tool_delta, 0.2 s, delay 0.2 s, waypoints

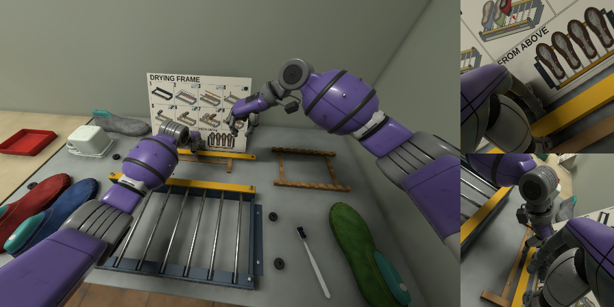R 37 358 405, -7 100 2, -98 -7 19, 20, tips 15 29 124, 24 64 126, 6 64 125, -10 40 66. L -141 529 476, 0 100 -1, -10 -1 -99, 21, tips 15 -29 124, 23 -65 125, 7 -65 125, -10 -40 66. Base. Head -7 49. Camera 552, 0 75 66, 100 0 0

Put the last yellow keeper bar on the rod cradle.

R500500501500500500501t500500500i500500500m500501501r500500500 L500500470501500501485t502484495i499508498m499508497r500500493 B500500500
